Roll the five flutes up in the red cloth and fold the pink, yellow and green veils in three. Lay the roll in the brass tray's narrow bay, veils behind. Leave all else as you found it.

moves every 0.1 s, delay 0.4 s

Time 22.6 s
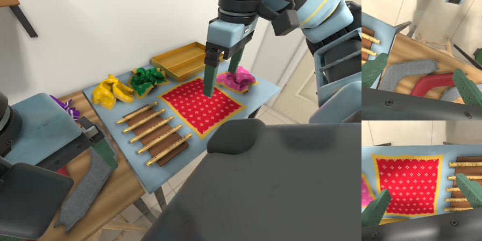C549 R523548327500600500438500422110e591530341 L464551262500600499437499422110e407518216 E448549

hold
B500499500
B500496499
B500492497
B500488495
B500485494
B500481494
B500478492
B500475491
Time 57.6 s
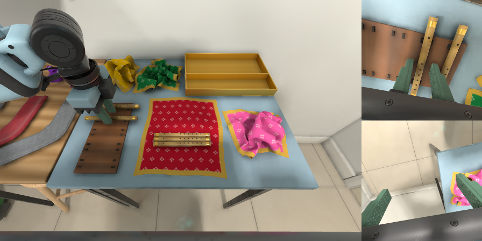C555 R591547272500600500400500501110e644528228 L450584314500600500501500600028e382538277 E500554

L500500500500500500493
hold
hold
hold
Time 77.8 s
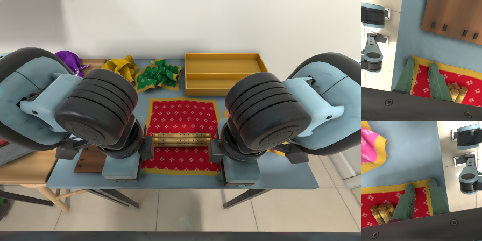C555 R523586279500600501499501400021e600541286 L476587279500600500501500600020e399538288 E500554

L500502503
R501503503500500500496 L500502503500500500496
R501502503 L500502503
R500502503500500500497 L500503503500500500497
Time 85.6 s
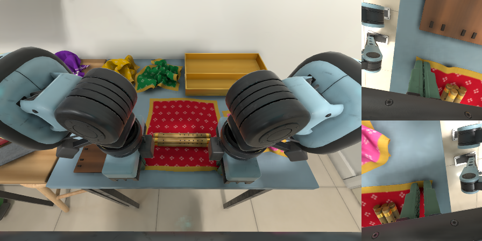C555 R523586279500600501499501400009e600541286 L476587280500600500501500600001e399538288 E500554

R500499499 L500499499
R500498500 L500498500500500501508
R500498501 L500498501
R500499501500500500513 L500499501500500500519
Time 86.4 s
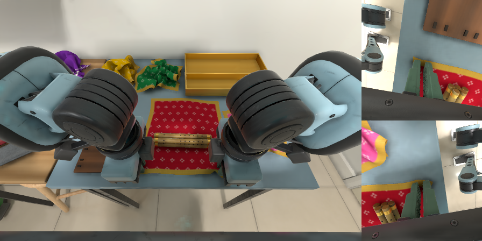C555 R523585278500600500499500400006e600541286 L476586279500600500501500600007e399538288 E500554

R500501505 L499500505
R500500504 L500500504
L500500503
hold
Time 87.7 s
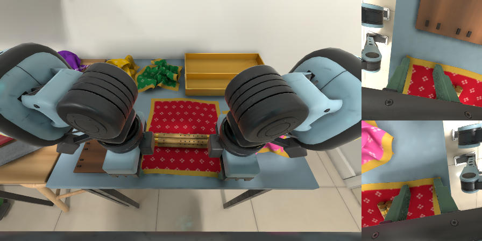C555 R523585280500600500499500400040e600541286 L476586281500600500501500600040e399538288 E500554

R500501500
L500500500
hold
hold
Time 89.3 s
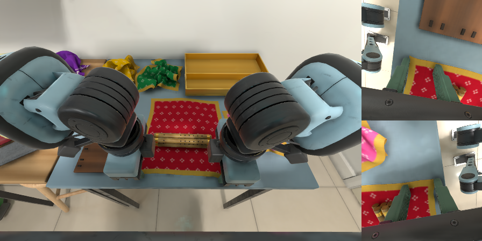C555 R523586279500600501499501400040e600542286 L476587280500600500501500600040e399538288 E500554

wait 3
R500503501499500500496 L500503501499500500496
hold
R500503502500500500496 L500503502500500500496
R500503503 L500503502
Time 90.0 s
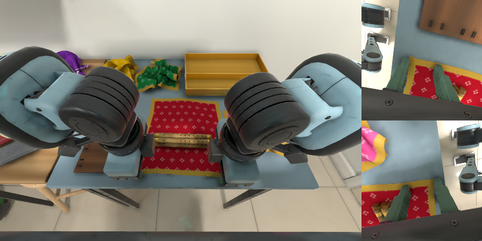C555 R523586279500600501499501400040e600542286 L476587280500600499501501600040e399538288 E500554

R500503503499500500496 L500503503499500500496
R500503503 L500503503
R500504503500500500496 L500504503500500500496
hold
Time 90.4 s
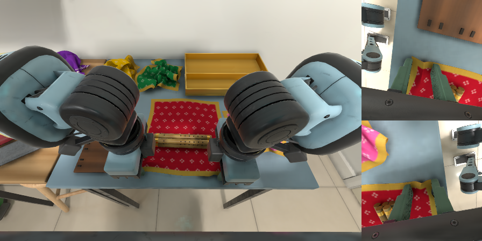C555 R523586279500600501499501400032e600542286 L476587281500600499501501600032e399538288 E500554

R500503502499500500496 L499503502500500500496
R500503503 L499503503
L500503503
R500503502500500500500
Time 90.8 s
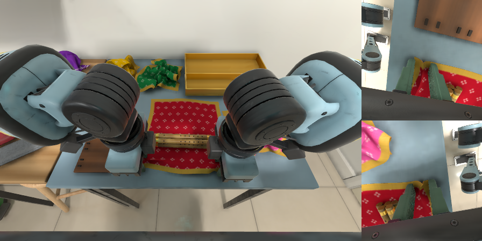C555 R523586280500600501499501400024e600542286 L476587282500600499501501600024e399539288 E500554

hold
hold
hold
R501503501500500500495 L500503501499500500495
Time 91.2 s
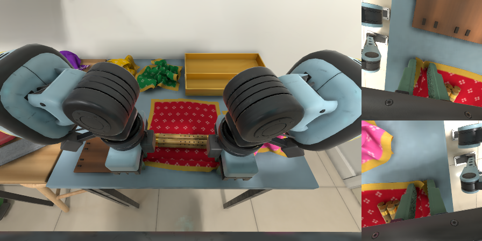C555 R522586281500600500499500400020e600542286 L476587282500600499501501600020e399538288 E500554

R501503502 L500503503
R500503503499500500495 L500503503500500500495
R500502503 L500503503
R500502503500500500497 L499502503500500500497
R500503503 L500502504
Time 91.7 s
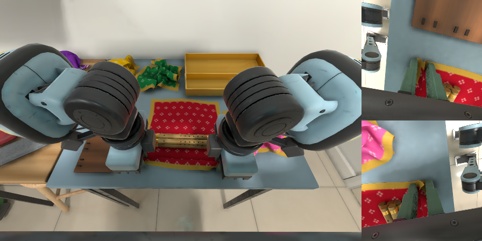C555 R523586281500600501499501400015e600542286 L476587283500600499501501600015e399539288 E500554

R500503503 L500503503500500500495
R500502502 L500503502
R500502502
hold
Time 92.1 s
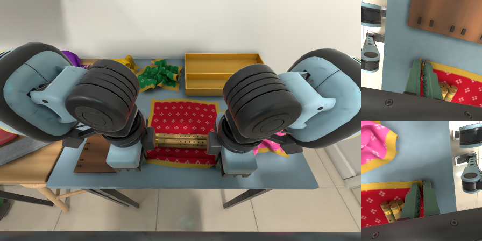C555 R523585282500600500499500400008e600542286 L476587284500600499501501600006e399538288 E500554

hold
hold
hold
hold
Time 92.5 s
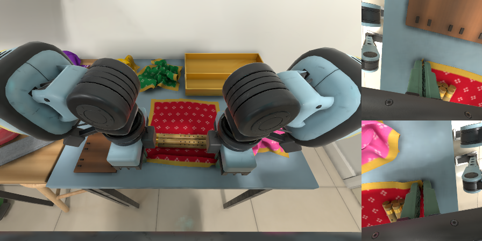C555 R522586283500600500499500400008e600542286 L476587284500600499501501600002e399539288 E500554

R501501500
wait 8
R500501500500500500505
hold
hold
R500501501
hold
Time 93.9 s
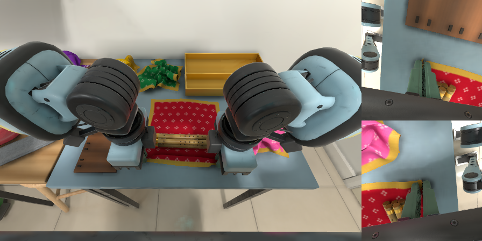C555 R523585283500600500499500400006e600542286 L476587284500600499501501600002e399539288 E500554

hold
R500501500
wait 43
R500501500499500500494
R500501500499500500494
hold
hold
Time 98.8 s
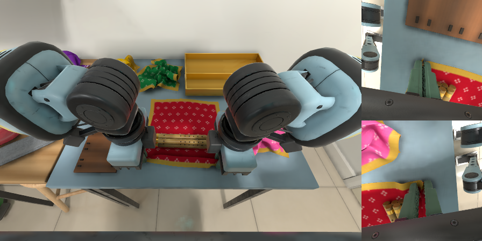C555 R523585283500600500499500400011e600542286 L476587284500600499501501600002e399539288 E500554

hold
hold
hold
hold
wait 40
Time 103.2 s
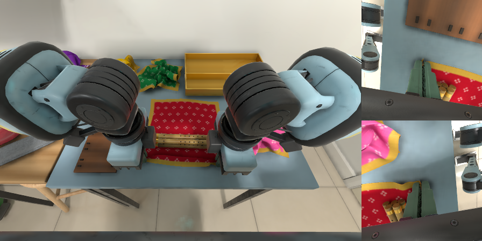C555 R523585283500600500499500400002e600542286 L476587284500600499501501600002e399539288 E500554

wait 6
R500500501 L499501501499500500500
R500499502 L499500502
R500497503499500500500 L499498502499499500500
R500496503 L500497501499499500500
R500495502498500500500 L500496502498500500500
R500495502498500499500 L500495502498500500500
R500495503496500499500 L499494502496500500500
R500495503494500500500 L499495502494500500500
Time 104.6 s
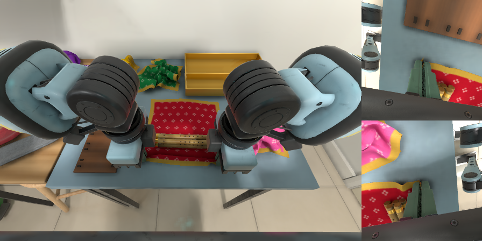C555 R523585284500600499499499400002e600541286 L476586285500600498501502600002e399538288 E500554

R500495503492500500500 L500495503492500500500
R500495503491500500500 L500495503490500500500
R500496503490500500500 L500495503490500500500
R500496503489500500500 L500496503490500500500
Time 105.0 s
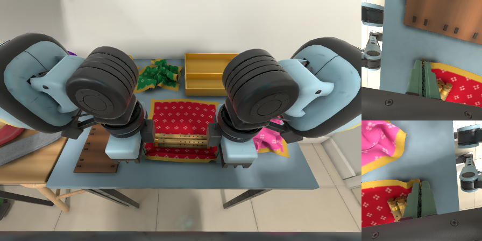C555 R523583285501600495499495400002e600540286 L476584286500600494501506600002e399538288 E500554

R500496503489500500500e498498501 L500496503490500500500
R500497503490500500500e499494501 L500496503490500500500
R500497503491500500500 L500497503490500500500
R500497504491500500500e497495502 L500498503491501500500
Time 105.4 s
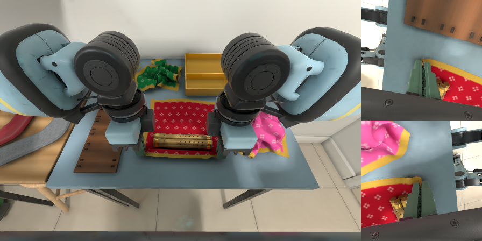C555 R523580286500598482499482402002e599541287 L476582287500598481501519598002e400538288 E500554

R500497504491500500500e497496502 L500498503491501500500e504498502
R500498504491500500500e496499502 L500498503491500500500
R500499504491500500500e496501502 L500498504491500500500e504495502
R500499504491500500500e496499502 L500499504491500500500e504495502
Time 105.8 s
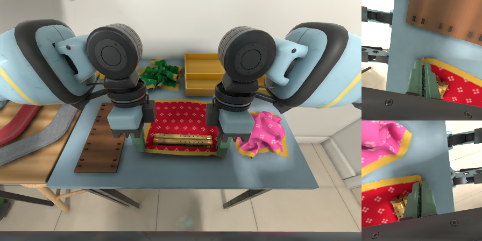C555 R523579287500594467499467406002e598540287 L476581288500594466501534594002e401540289 E500554

R500499504491500500500e496497502 L501499504491500500500e506499502
R500500504491500500500e495497502 L500500503491500500500e507503503
R500500504491500500500e495498502 L500501503490500500500
R500501504491500500500e494499503 L500500504490500500500e507500503
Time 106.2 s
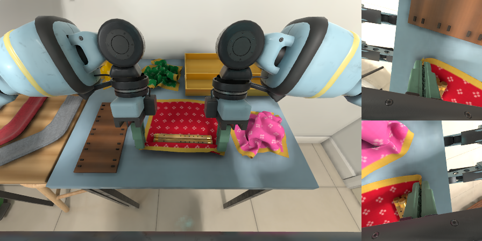C555 R523578289500589454499454411002e596539288 L476580290500589454501546589002e403539290 E500554

R500500504491500500500e493498503 L500500504491500500500e507496503
R500500504491500500500e493499503 L500500504491500500500e507497503
R500501505490500500500e491501503 L500500505491500500500e509496503
R500502506490500500500e490501503 L500502506490500500500e511496504
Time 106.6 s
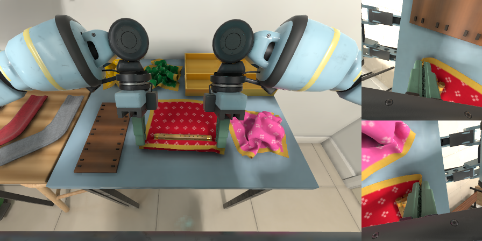C555 R523578291500582442499442418002e594538289 L476580291500581442501558581002e406539291 E500554

R500503506491500500500e490500503 L500503507491500500500e511500504
R500504505492500500500e491500503 L500504505492500500500e510505503
R500503503
L500501501
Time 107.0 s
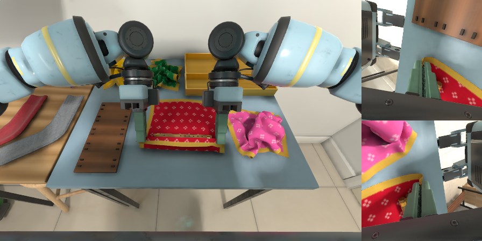C555 R523578293500573431500431427002e590538291 L476580293499572431501569572002e409538292 E500554

R500500500500500500500
hold
hold
hold
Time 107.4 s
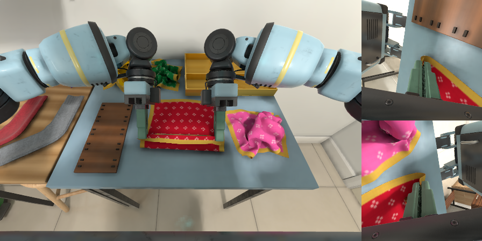C555 R523580295499564424500424436002e587538292 L476581295500564423501577564002e413538293 E500554

hold
hold
hold
hold
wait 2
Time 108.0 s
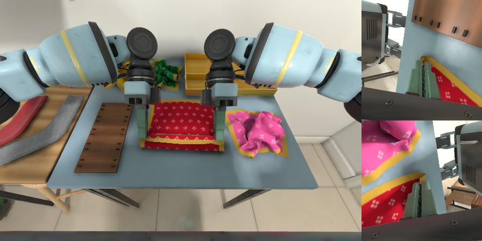C555 R523580295499564424500424436002e587538292 L476581296500564423501577564002e413539293 E500554

hold
hold
hold
hold
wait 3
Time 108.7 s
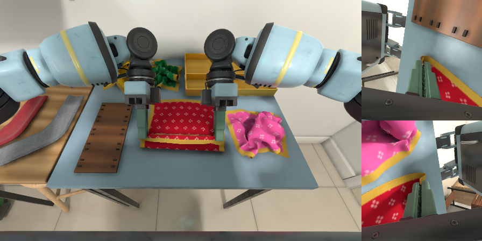C555 R523580295499564424500424436002e587538292 L476581296500564423501577564002e413539293 E500554

hold
hold
hold
hold
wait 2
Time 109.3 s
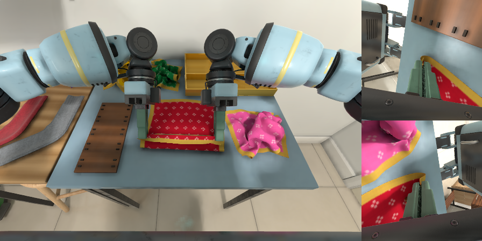C555 R523580295499564424500424436002e587538292 L476581296500564423501577564002e413539293 E500554

hold
hold
hold
hold
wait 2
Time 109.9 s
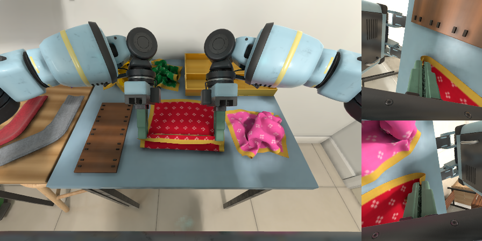C555 R523580295499564424500424436002e587538292 L476581296500564423501577564002e413539293 E500554

hold
hold
hold
hold
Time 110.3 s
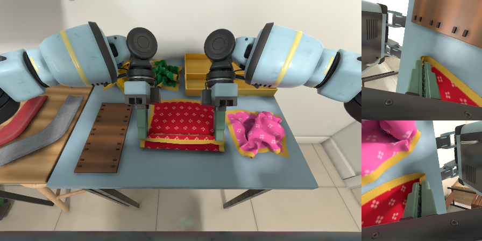C555 R523580295499564424500424436002e587538292 L476581296500564423501577564002e413539293 E500554

hold
R500500501
R500500503 L500500501
R500500504 L500500502
R500500505 L500499503
R501499505 L500499503
R501499505 L500500503
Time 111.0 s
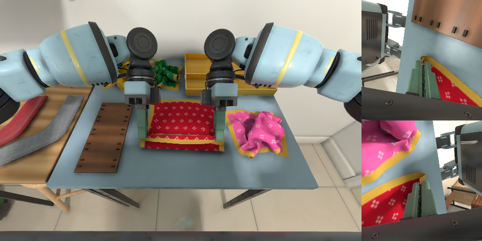C555 R523580295499564424500424436002e587538292 L476581296500564423501577564002e413539293 E500554

R500500504 L500500502
R500500503 L499500502
R500500502
hold
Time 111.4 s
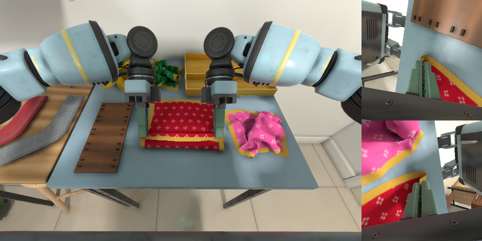C555 R523579297499564423500423436002e586538292 L476581297500564423501577564002e414538293 E500554

hold
hold
hold
hold
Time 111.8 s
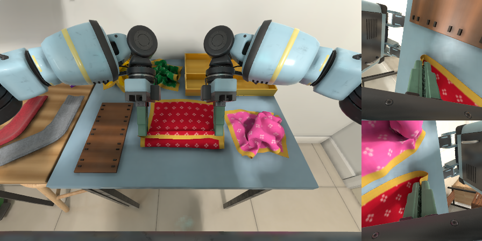C555 R523579298499564424500424436002e585538292 L476581297500564423501577564002e414538294 E500554

hold
hold
hold
hold
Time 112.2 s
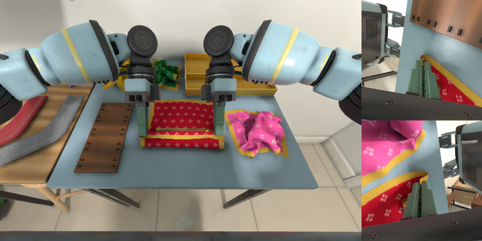C555 R523579298499564424500424436002e585538292 L476581297500564423501577564002e414538294 E500554

hold
hold
R500500500500500499505 L500500500499500500510
L500500500499500500506
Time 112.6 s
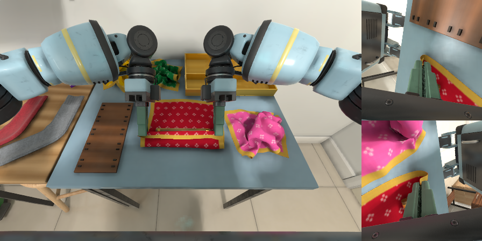C555 R523579298499564424500424436002e585538292 L476581297500564423501577564002e414538294 E500554

R500500500500500500509 L500500500500500500507
hold
R500501500
hold
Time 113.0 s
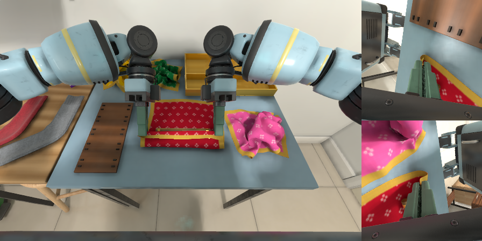C555 R523579298500564424499424436002e585538292 L476581297500564423501577564004e414539294 E500554

R500500500500500500505 L500499500500500500504
hold
R500500500500500500504 L500500500500500500505
R500500500 L500500500
